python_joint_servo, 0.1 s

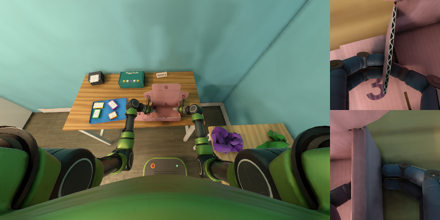R joints -1 0 90 47 -65 66, 584 -133 6, 56 3 -83, 3 -100 -2, 11, tips 0 -23 126, 12 5 128, -12 4 128. L joints 0 5 87 47 -84 58, 568 118 8, 45 -16 -88, -34 -94 0, 0, tips 0 7 128, 12 -8 129, -12 -8 129. Torso joints 639. Base. Head 0 61. Camera 96 -1 847, 49 0 -87, 0 -100 0
right.servo_j([-0.026, 0.001, 1.573, 0.815, -1.129, 1.154])
right.gripper.move(0.011)
right.move_thumb(0.000, -0.023, 0.126)
right.move_index(0.012, 0.005, 0.128)
right.move_middle(-0.012, 0.004, 0.128)
left.servo_j([0.002, 0.083, 1.522, 0.822, -1.468, 1.012])
left.gripper.move(0.000)
left.move_thumb(0.000, 0.007, 0.128)
left.move_index(0.012, -0.008, 0.129)
left.move_middle(-0.012, -0.008, 0.129)
torso.move(0.639)
base.move(0.000, 0.000, 0.000)
head.move(0.000, 1.060)

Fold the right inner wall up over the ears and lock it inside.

right.servo_j([-0.039, 0.031, 1.598, 0.729, -1.238, 1.321])
right.gripper.move(0.009)
right.move_thumb(0.000, -0.021, 0.125)
right.move_index(0.012, 0.004, 0.128)
right.move_middle(-0.012, 0.005, 0.129)
left.servo_j([0.004, 0.084, 1.500, 0.830, -1.461, 1.001])
left.move_thumb(0.000, -0.001, 0.123)
left.move_index(0.012, 0.000, 0.124)
left.move_middle(-0.012, -0.002, 0.128)
head.move(-0.003, 1.060)
